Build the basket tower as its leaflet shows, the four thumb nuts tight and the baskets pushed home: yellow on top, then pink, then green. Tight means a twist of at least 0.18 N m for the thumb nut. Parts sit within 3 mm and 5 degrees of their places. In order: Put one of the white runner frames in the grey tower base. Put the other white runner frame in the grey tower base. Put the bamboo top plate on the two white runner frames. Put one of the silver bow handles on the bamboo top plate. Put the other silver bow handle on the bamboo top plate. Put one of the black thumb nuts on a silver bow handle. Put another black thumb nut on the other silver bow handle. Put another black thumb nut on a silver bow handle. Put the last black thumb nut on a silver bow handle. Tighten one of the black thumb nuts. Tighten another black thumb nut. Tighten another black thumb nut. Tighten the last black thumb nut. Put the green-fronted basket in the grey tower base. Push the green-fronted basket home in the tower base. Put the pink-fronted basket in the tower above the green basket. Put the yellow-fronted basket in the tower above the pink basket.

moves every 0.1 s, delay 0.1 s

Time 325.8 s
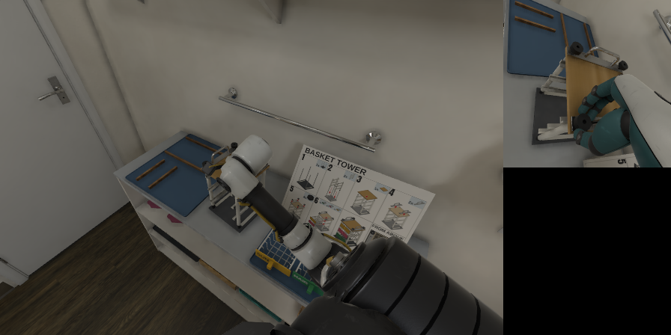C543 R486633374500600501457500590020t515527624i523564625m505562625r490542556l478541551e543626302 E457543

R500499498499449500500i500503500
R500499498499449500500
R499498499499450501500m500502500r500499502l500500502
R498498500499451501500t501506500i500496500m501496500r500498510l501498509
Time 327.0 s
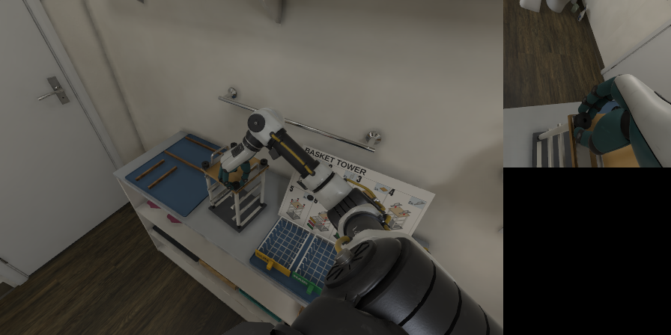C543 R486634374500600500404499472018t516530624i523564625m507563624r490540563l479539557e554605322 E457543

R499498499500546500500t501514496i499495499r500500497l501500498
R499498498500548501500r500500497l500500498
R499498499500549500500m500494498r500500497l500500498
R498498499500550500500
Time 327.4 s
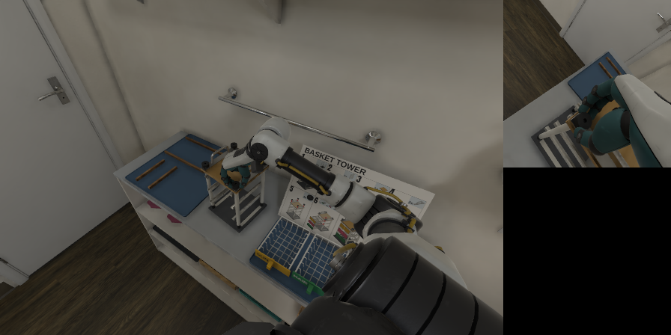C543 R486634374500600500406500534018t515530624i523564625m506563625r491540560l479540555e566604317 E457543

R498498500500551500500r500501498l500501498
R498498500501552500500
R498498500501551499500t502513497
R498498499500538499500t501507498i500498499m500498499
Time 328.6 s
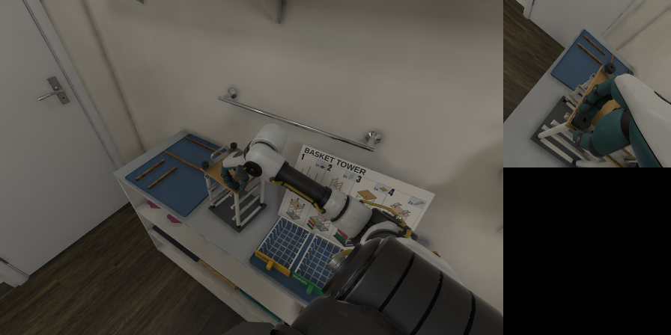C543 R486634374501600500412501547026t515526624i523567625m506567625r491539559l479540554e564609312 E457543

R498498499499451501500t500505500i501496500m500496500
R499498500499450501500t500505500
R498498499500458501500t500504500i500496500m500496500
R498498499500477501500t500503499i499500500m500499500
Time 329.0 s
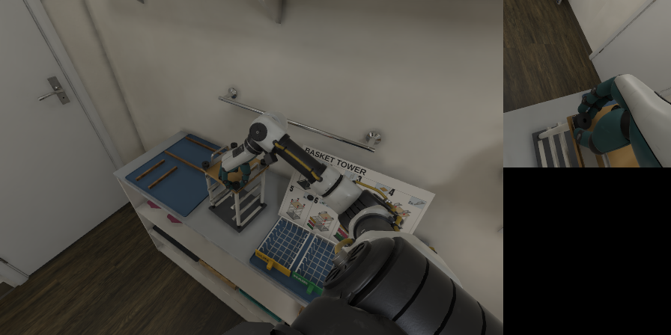C543 R486634374500600500402500481020t516529625i524564625m506564625r490540566l478539560e559604320 E457543

Rt499509497i499498499m500498499r500500498l501501498
Rt499515495i499496498m500496498r500500497
R500498498500509500500l501501497
R499498499500528499500t499514496i499494499m500494498r500500497l501500497
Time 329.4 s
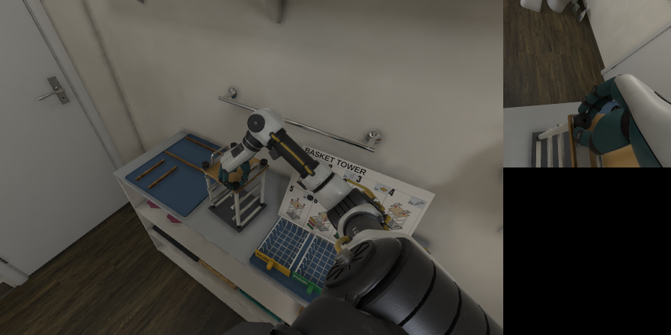C543 R486634374499600500404500471018t516530624i524564625m506563625r490540564l479539558e553605322 E457543

R499498499500543499500r500500497
R499498499500548500500t500509498i499497500m500496499l500500498
R499498499500548501500t500511497i499496499m500495498r500500497l500500498
R498499499500548501500t501512496i499495498m499494497l500500498
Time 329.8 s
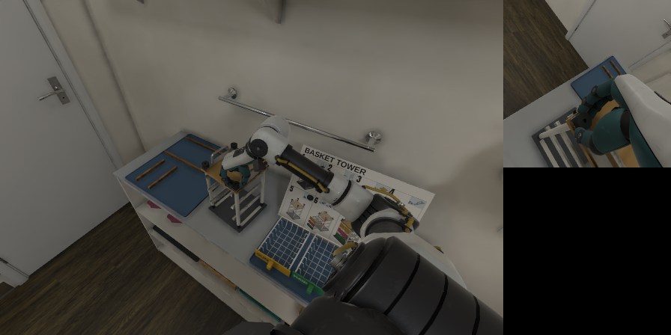C543 R486634374500600500404501528018t515530624i524564625m506564625r490540561l479540555e565604317 E457543

R498499499501551500500t501514496m499493497r500501497l500501498
R498498500501552499500t502514496l500501498
R499498500500551499500m500494498r500501498
R499498500500545499500r500501499l500501498
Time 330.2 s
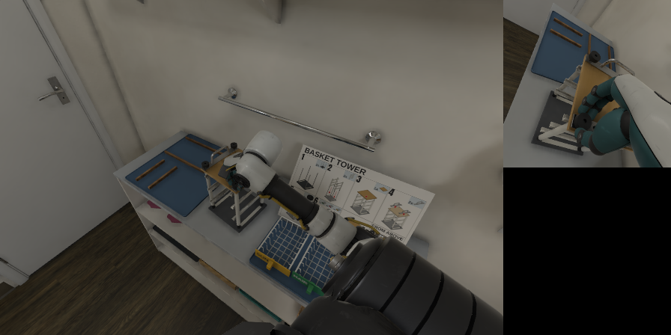C543 R485634374499600500445499584018t514530624i524563625m506563625r490541557l478540552e556618307 E457543

R499498500500527499500
R499498500
Rr500501499
hold
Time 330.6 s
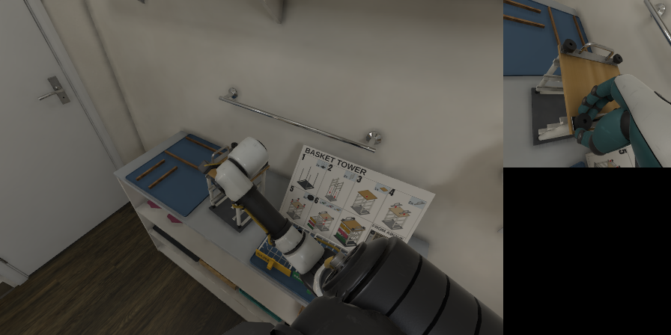C543 R486634374499600500475500597018t514530624i524563625m506563625r490542557l478541551e538628300 E457543

Rt502513496i499496499m500495498
Rt501506499i500498500m500498500
R499498500500498499500t500499500i500501500m500501500r500499501
R499498500500485500500t500497500i500503500m500503500
R499499499500466500500t500497500i500504500m500504500
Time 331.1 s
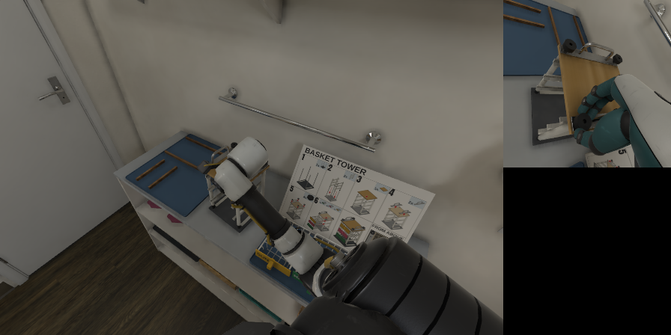C543 R486634374500600501475499597019t514529624i524563625m506563625r490542556l478541551e538628300 E457543

R500499499499453500500i500502500m500503500
R500499498499448499500
R499498498499449500500r500500501l500500501
R498499498499450501500i500501500m500501500r500498503l501498503
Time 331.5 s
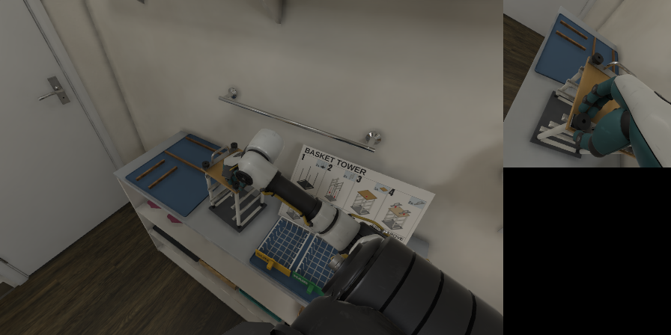C543 R486634374501600500426500567026t515526624i524566625m506567625r490541557l478541551e561614310 E457543

R498498499499451501500t500505500i500502500m500497500r500499509l501498509
R498498499499451501500t500506500m500496501
R499498499499450501500m500496500
R498498499500460501500t500501500m501500500
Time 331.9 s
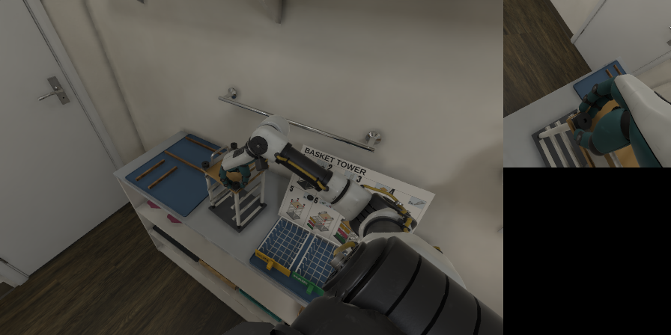C543 R486634374501600500400501505023t515529625i524568625m506565625r490540564l479539558e562604319 E457543

R498498499500479501500t501506498i500498500m500499499r500500499l500500499
R499498498t501512496i499495499m500496498r500500497l500500497
Rt501515496i499494499m500495498
R499498498500511500500t500513496m500495498r500500497l501500497
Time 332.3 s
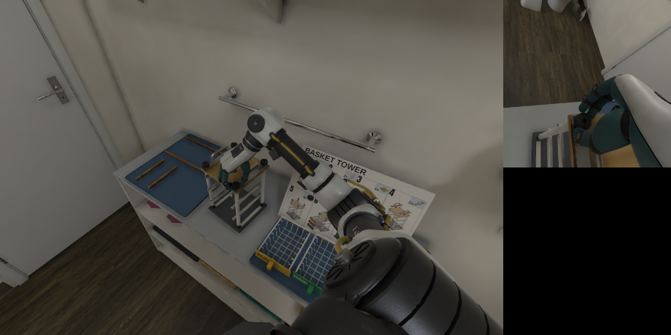C543 R486634374500600500405500469020t516530624i524566625m506564625r490540565l479539558e554605322 E457543

R499498498500530500500t500513496i500496499m500494497r500500497
R499498498500544500500m500494498l501501498
R499498498500548500500t501510498i500497500m500496499r500500497l500500498
R498498498500549500500t502509498i499498500l500500498
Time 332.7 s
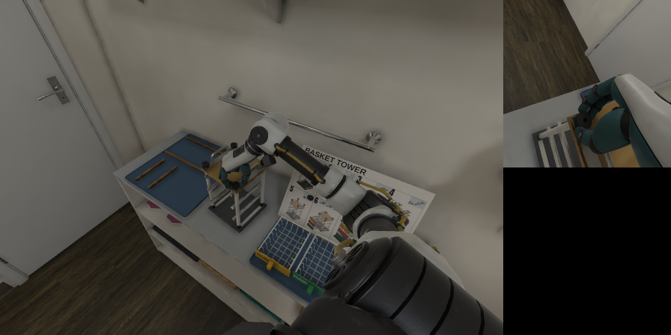C543 R486634374500600500400500504018t515531624i524565624m506563624r491540561l479540555e563603319 E457543

R498498499500549500500t503511497i499497499m500495498r499500497l500500498
R497498499501551500500t503512497i499496499m500494498l500501498
R498498499501552500500t503513496r500501498l500501498
R498498500501552500500i499496499
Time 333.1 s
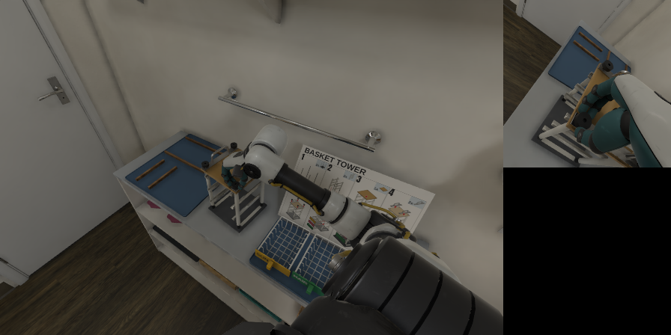C543 R486634374500600500426500567018t515531624i524565625m506563625r490540558l479540553e561613310 E457543

R498498500500543499500t502508498i499498499m500497499
R498498499500524499500t500502500i500499500m500499500r500499501l500500501
R498498500500501499500t500498500i500502500m500502500
R499498500500476499500t501497500i500504500m500504500
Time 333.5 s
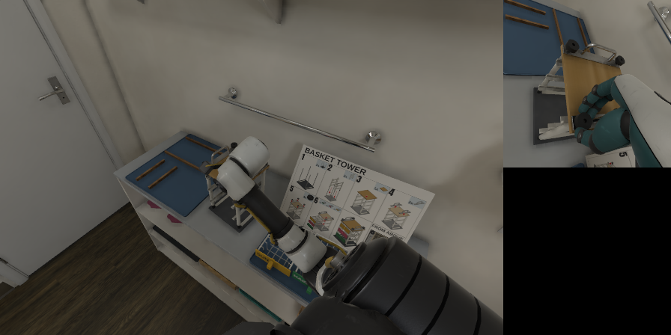C543 R486634374499600500473500596019t514530624i523565625m506564625r491541557l479541552e539628300 E457543

R500498500500458499500i500504500
R500499499500449500500i501500500
R500499498499448500500i500498500
R499499498499449500500
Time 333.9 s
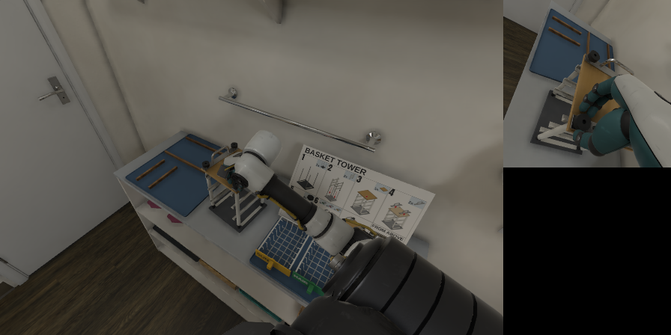C543 R486634374501600501432500573026t515526625i524568625m506568625r490540558l478541553e558616308 E457543

R498498499500450501500t500499500i499500500r500500502l500499502
R498498500500451501500t500505500i500497501m500495500r500500508l501498507
R499498500499450501500
R499498499499454501500i500496500m500495500
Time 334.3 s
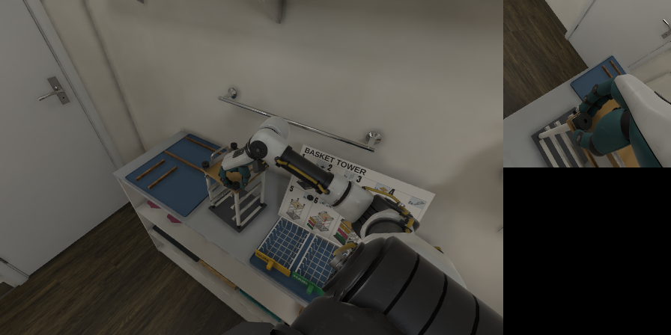C543 R486634374501600501401501512024t515527625i523566625m506567625r491540561l478539555e564604318 E457543

R498497499500471501500t500503499i500499499m500500499
Rt500508498i499497499m500498499r500501499l500501499
R500498498t500514496i499495499m500496498r500500497l500500497
R500498498500505500500t500515495i499494498m500495498l501500497
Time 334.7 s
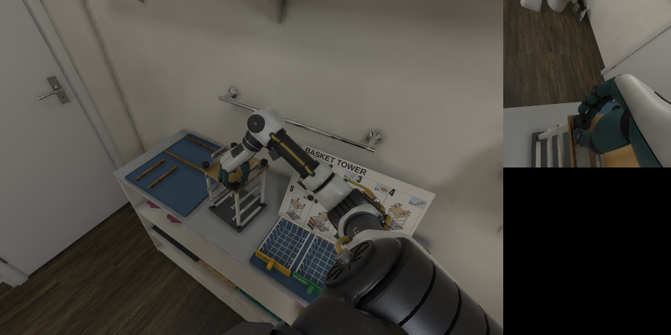C543 R486634373500600500405500469020t516529625i524564625m506563625r490540566l479539559e554605322 E457543

R499498499500522500500t500516495i499493498m499494498r500500497l501500497
R499498499500540500500t501514496r500500497l501501497
R499498498500548500500t501510497i500495499m500496499
R499498498500548500500t502511497r499500497l500500498
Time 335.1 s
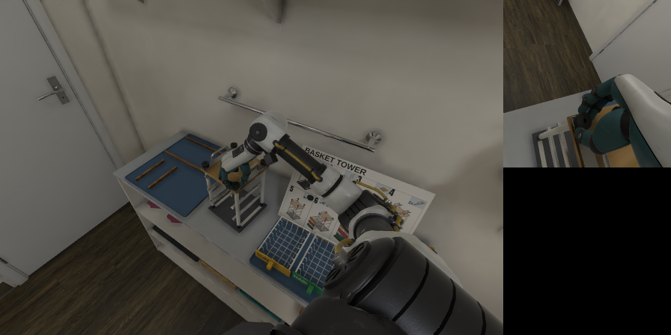C543 R486634374500600500400500497017t514530624i523564625m506562624r491540562l480539556e561604319 E457543

R498498499500548500500t502512497i499494499r499500497l500500498
R498498499500550500500t503514496i499493498m500494498l500500498
R498498499501552500500r500501498l500501498
R498498499501551500500t504515496
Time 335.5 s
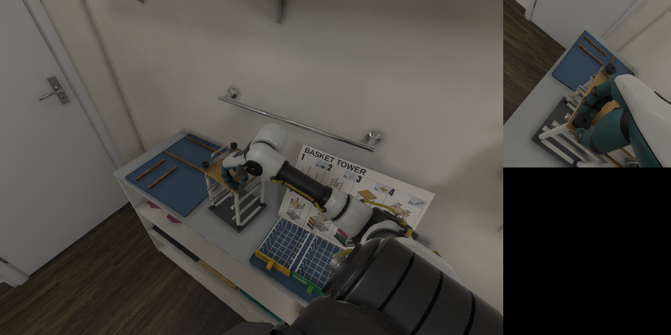C543 R485634374500600500421500562018t514530624i524563625m507562625r490540559l479540553e563611311 E457543

R498498499500549499500r500501499l500501499
R498498499500533499500i498494498r500501499l500501499
hold
R499498499500503499500
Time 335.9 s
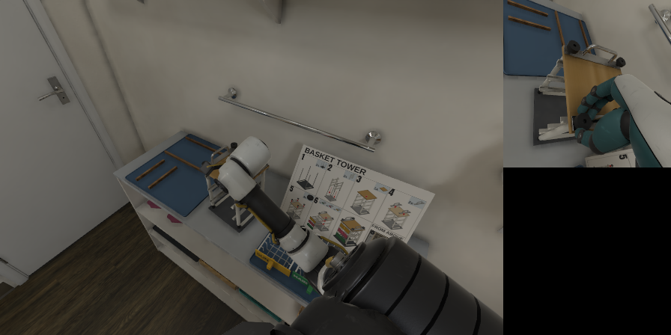C543 R486634374499600500473499596017t513530624i524563625m506562625r490541557l479541551e539628300 E457543

Rt505515495r500501499
hold
Rt502509498i499496499m500497499
R498498499499499500500t499501500i500499500m500499500r500499500
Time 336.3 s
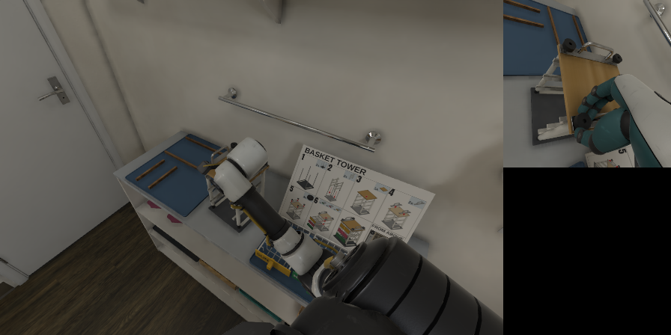C543 R486634374500600501476499597017t515530624i524563625m506562625r490542556l478541551e537628299 E457543

R498498499500490500500t499498500i500502500m500502500
R499498499500471500500t500496500i500504500m500504500
R500499499500456499500t500496500i500505500m500505500
R501499499499450500500i500502500
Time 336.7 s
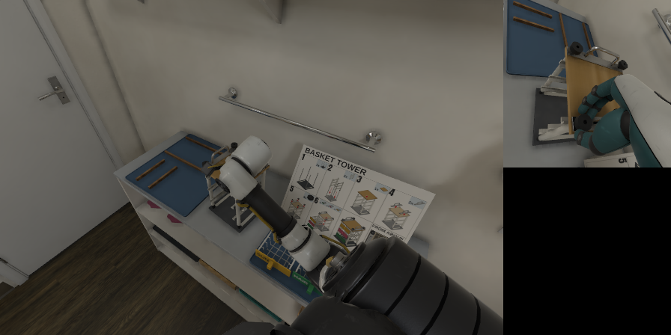C543 R486634374500600501459499591023t514527625i523565625m506564625r490541556l478541551e546625302 E457543

R500499498499449501500t500499500i500501500r500499502l500499501
R499498499499449501500t501500500m500501500r500499506l500498505
R498498499500451501500l500499504
R498498500500452501500t501507500i500495500m500495500r500500508l501499507
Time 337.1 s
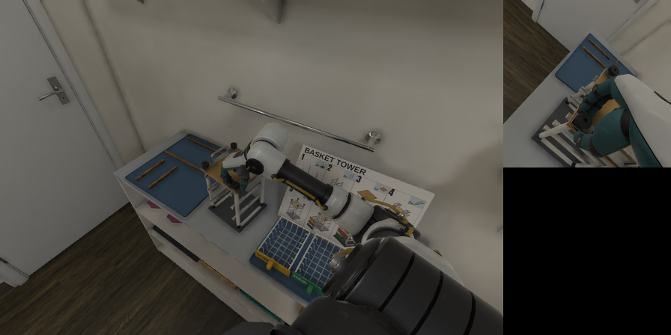C543 R485634373501600500409501542028t514525625i523568625m506568625r490540558l478540552e565606314 E457543

R499498500500452500500t501506500
R498498499499456501500t500506500i500495500m500495500
R498498499499474501500t500503499i500499499m500500499
Rt500509498i500497499m500499499r500500498l500500499
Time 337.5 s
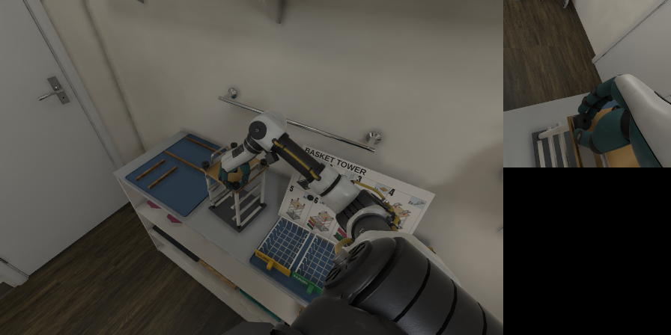C543 R486634374500600500403500478020t515528625i524564626m506563625r490540566l479539559e556605321 E457543

Rt501515495i499496498m500496498r500500497l500500497
R500498498500506500500i499495498
R499498498500524499500t501515495i499493498m500494498r500500497l501500497
R499498498500540499500r500500497
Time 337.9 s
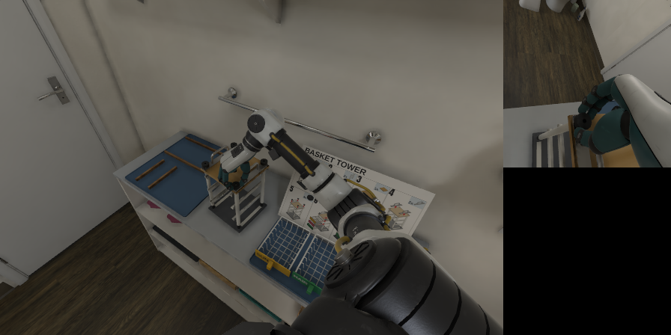C543 R485634374499600500404499472018t515530624i523564625m506563624r491540564l479539557e554605322 E457543

R499498498501548500500t502512497i499494499m499496499l501501498
R499498498501549501500t502513496m499495498r499500497l500500498
R499498498500549501500t503514496i499493498l500500498
R498499499500550500500m500494498r500500497l500500498
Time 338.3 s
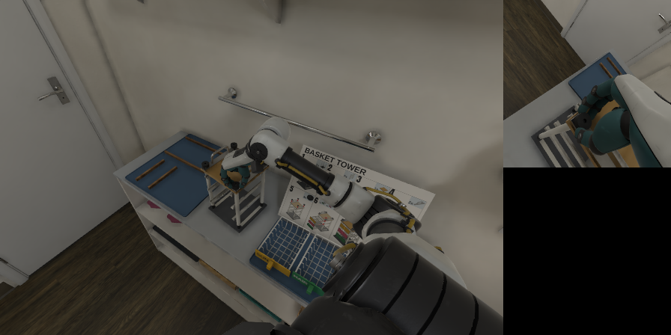C543 R486634374500600500406500533018t514530624i524564625m506563625r490540561l479540554e566604315 E457543

R498498499501551499500l500501498
R498498499501551499500
R498498499500548499500t502511498i499495499m500496499r500501499
R498498499500530499500t501504499i500498499m500499499r499500500
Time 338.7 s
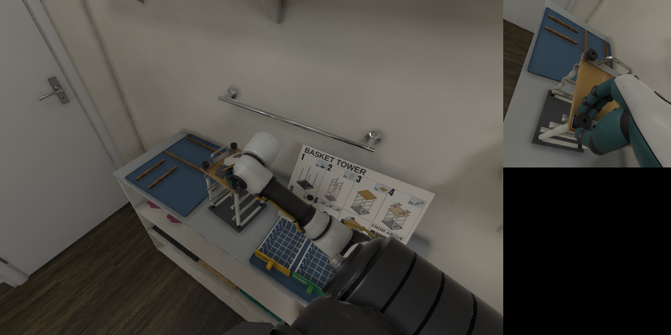C543 R485634374499600500450499586017t514530624i524563625m506562625r491540558l479540552e550622304 E457543

R499498499500509499500t500499500i500501500m500501500r500500501l500499501
R500498500500482499500t501497500i500504500m500503500
R500498500500462499500t501497500i500504500m500503500
R500499499500452499500
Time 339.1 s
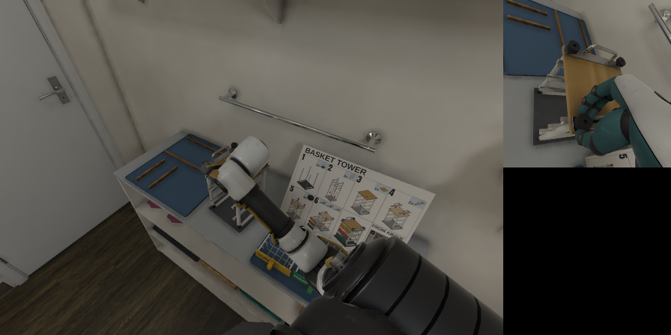C543 R486634374500600500464500593022t513527624i524564625m506564625r490540558l479540553e543626301 E457543

R500499498499449500500i500501500
R499499498499449501500t501500500m500501500r500500501l500500501
R499498499499450501500t501499500i500501500m500502500r500500502l500500503
R498498500500450501500t502506500i500496500m500496500r499500507l500500507
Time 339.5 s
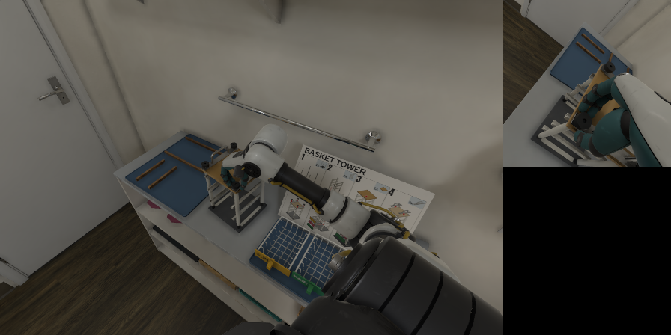C543 R485634373501600500413501549026t513526624i524567625m506566625r491540559l478539553e565608313 E457543

R499498500500450501500
R499499499500451501500
R499498499500466501500t500501499i500501500m501500500
R498498499499485500500t499506498i499499500m500498499l501500499
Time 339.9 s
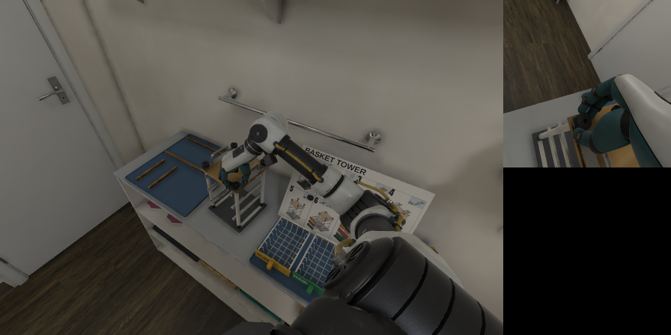C543 R486634374500600501402500483020t516529625i524564625m506564625r490540566l478539560e558605321 E457543

Rt499513496i499496499m500496498r500500497l501500497
R500499499500501500500t500516496i499494499m499494498
R499498499500516500500l501500497
R499498499500535499500m500494498r500500497l501500498
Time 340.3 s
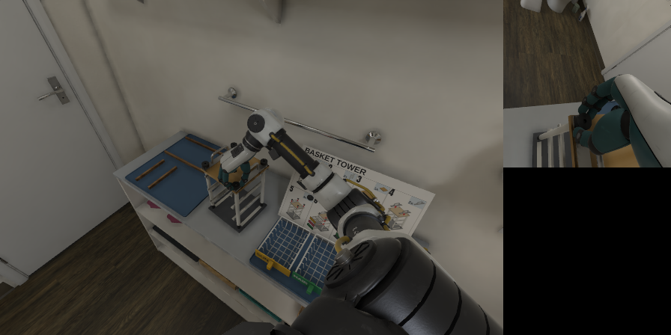C543 R486634373500600500405499470018t517530624i523563625m506563625r490540564l479539557e554605322 E457543

R499499499500547499500t500512497l501500498
R499499499501548500500t499509498i499497499m500496499r500500497l500500498
R499499499501548501500t500511497m499495498r500501497l500500498
R498499499500549501500t500512496i499496498m499494497l500500498
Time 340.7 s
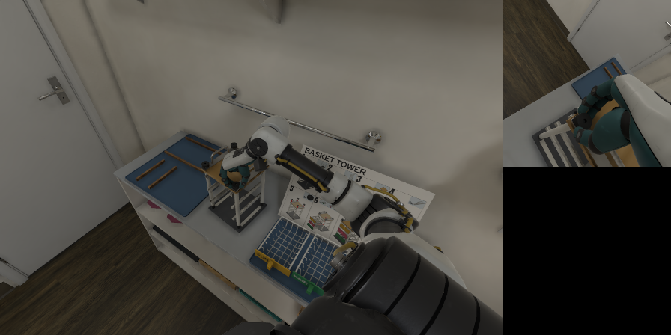C543 R486634374501600500404501526018t516530624i523563625m507564625r490540561l479539555e565604316 E457543

R498499500500551500500t501514496i500495498m500493497r500501497l500501498
R499499500500552499500l500501498
R499498500500551499500r500501498
R499498500500538499500i499496499l500501499
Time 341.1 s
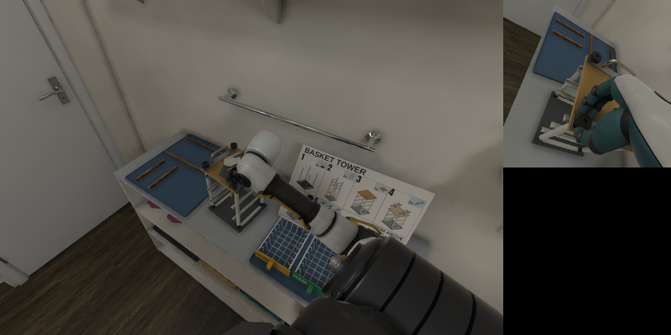C543 R485634374499600500444500583018t516530624i524563625m507563625r490541557l478540552e553620306 E457543

R499498499500519499500
Rt502514496r500502499l500501499
hold
R499498500500500499500
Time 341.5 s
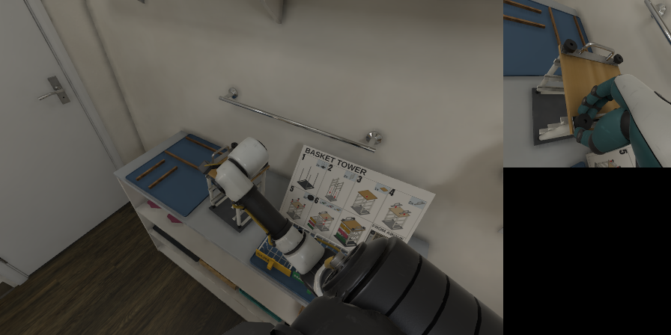C543 R486634374499600500475500597018t515530624i524563625m507564625r490542556l478541551e539628300 E457543

hold
hold
Rt501510497i499497499m499496498
R499499499500496500500t500503500i500499500m500499500
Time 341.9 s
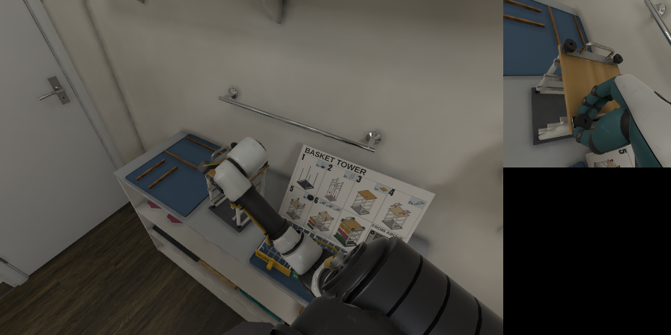C543 R486634374500600500475500597018t516530624i524563625m507563625r490543556l478542551e537628299 E457543

R499499500500479500500t500499500i500501500m500501500
R500499500500461499500t500497500i500504500m501504500
R500499499500451500500t500497500i500504500
R500499499499448500500i500502500m500503500
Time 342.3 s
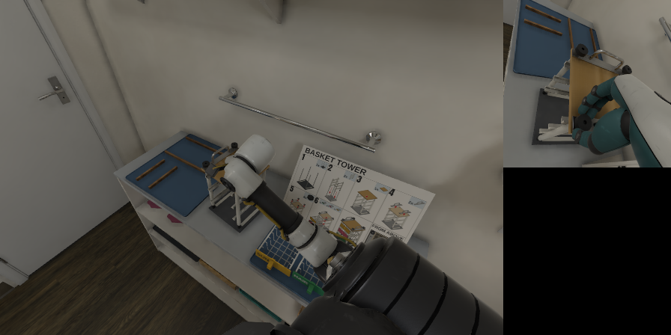C543 R486634374501600501450500587022t517527625i524564625m507565625r490543556l478542551e550623304 E457543

R499498498499449501500i500501500r500499501l500499501
R498498499499450501500t499499499i500501500r500499502
R498498499499451501500t499507500i500497501m499496501r500497510l501498509
R498498499499450501500t499506500l501498508
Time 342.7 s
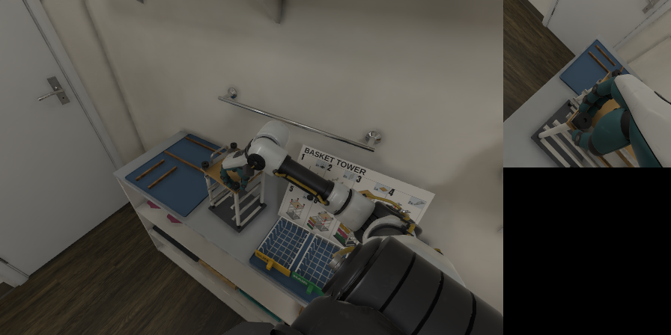C543 R485634373501600500406501534026t516526625i524567625m507567625r490542557l478541551e565605315 E457543

R498498499500451501500i500496500m500495500
R498498499500466501500t500502499i500499499m500499499
R499498499500484500500t500508497i500498499m500497498r500501499l500500499
Rt499515495i499495498m500496497r500500497l501500497
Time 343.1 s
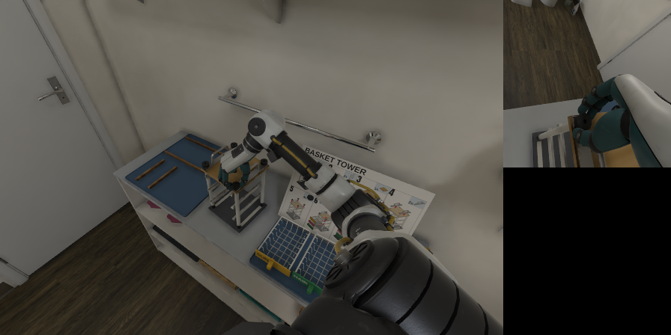C543 R486634373500600500404500473020t517528625i524563625m506564626r490540566l479539559e555605322 E457543

R499498499500502500500m500494498
R499498499500517500500i499494498r500500497l501501497
R499498499500535500500t498513496r500500497l501501497
R499498499500546500500
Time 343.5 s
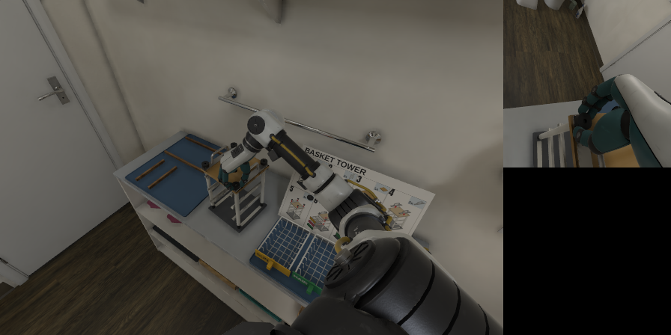C543 R486634373500600500403500478018t517530624i523563625m506563625r490540563l479539556e556605321 E457543

R499498499500548500500t498509498i499497500m500496499r500500497l500500498
R499498499500548500500t499510497i499496499m500494498l500500498
R498498499501550500500t500512497r500501497l500500498
R498498500501551500500t501513496i499495498m499492497l500501498
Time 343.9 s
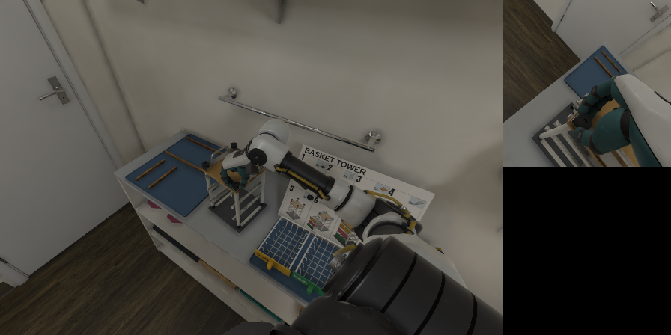C543 R486634374500600499409501542018t515530624i523563625m507564625r491540559l479540553e566606314 E457543

R499498500501551500500
R499498501500550500500m499493497
R499498500500538499500t500506499i500498500m500497499
R499498499500518499500t499500500i500501500m501501500l500499501
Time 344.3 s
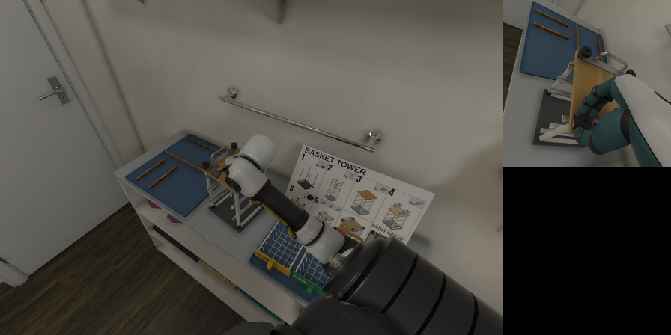C543 R486634374499600500459499591018t515530624i523562624m506563625r491541557l479541552e546625302 E457543

R500498500500492499500t500498500i500503500m501503500
R501498500500469499500t500496500i500504500m500504500
R501498499500454499500i500503500
R500499498500449499500i500501500m500502500
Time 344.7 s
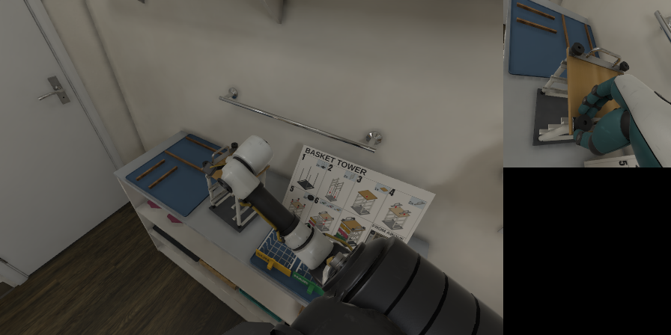C543 R486634374500600500457499590024t515526625i523565625m507566625r491541557l478540552e547624303 E457543

R499499498499448500500r500500502l501500501
R498499498499449501500i500501501r500498503l501499502
R498498499499450501500t501504500i500502501m500498500r500499507l500499506
R498498499499451501500t501506500m500495500r499500507l500500506
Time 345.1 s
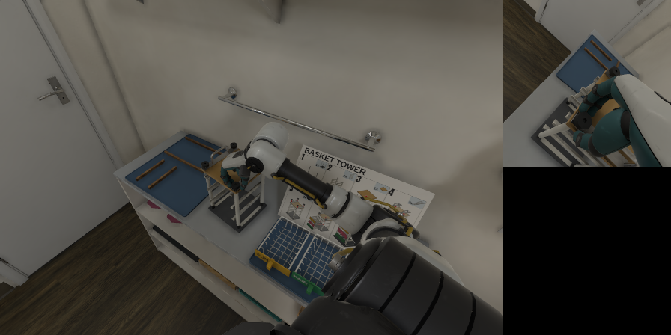C543 R486634373501600500408501539027t514525625i523566625m507568625r491540559l479539553e565606314 E457543

R499498499499450501500l500500505
R498498499500459501500t500502500i500499500m500498500
R498498499500477501500t500505498i500496499m500499499l501500500
Rt500511497i500494499m499497498r500500497l500500498
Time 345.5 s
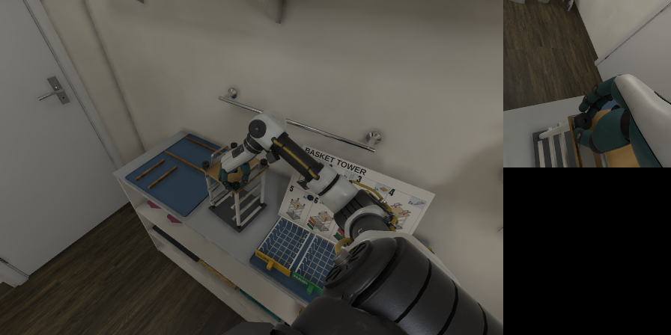C543 R486634374500600500403500475022t516529625i523568626m507565626r490540566l479539560e555605322 E457543

Rt500515495i499493498m499495497l501500497
R499498498500510500500
R499498499500528500500t500514496i499495499m500494498r500500497l501501497
R499498499500543500500
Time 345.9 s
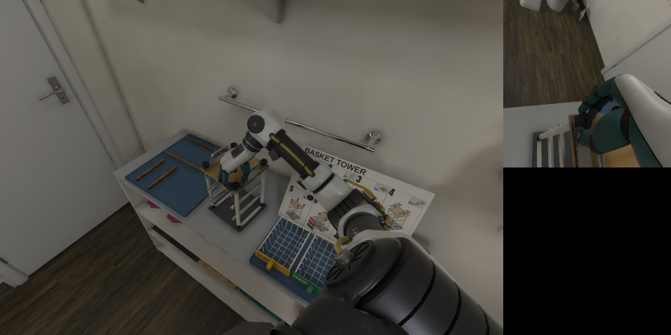C543 R486634373500600500404500473018t516530624i523564625m506564624r490540563l479539557e554605322 E457543

R499497499500549500500t501511497i500496499m500496499r500500497l500500498
R498498498500548500500t501510497r500501497l500500498
R498498499501549500500t501511497m500495499l500500498
R498498499501551500500t501513496i499495498m500494498r500501497l500501498
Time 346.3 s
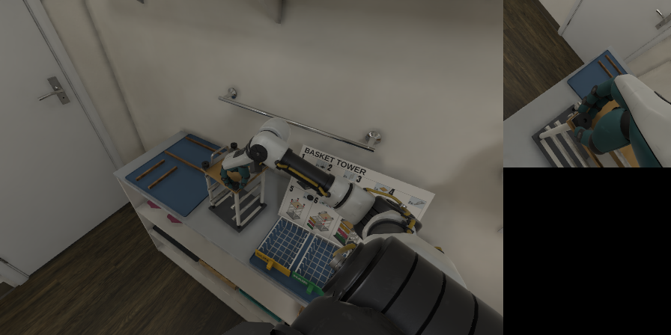C543 R486634374500600500407501536018t515531624i524564625m506564625r490540560l479539554e566605315 E457543

R498498499501551500500l500501498
R498498500500551500500t502514496i499494499m500494498r500501498
R498498500500545500500l500501499
R498498499500527499500r500501499l500501499
